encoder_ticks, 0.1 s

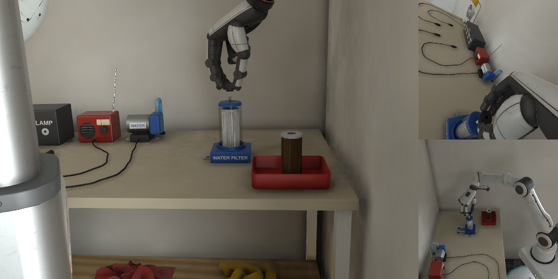R joints 69 33 75 11 92 -132, 400 -514 997, 1 -1 -100, 91 42 0, 24, tips 22 42 176, 34 88 178, 8 89 178, -15 61 79, -31 59 72. Torso joints 485. Camera -600 -132 1131, 92 -30 -25, -32 -95 -4
2833,2426,2903,2170,3098,546,24,22,42,176,34,88,178,8,89,178,-15,61,79,-31,59,72,485

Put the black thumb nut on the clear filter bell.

2832,2427,2906,2172,3093,546,10,23,56,173,33,81,176,8,83,175,-15,61,79,-30,59,72,485
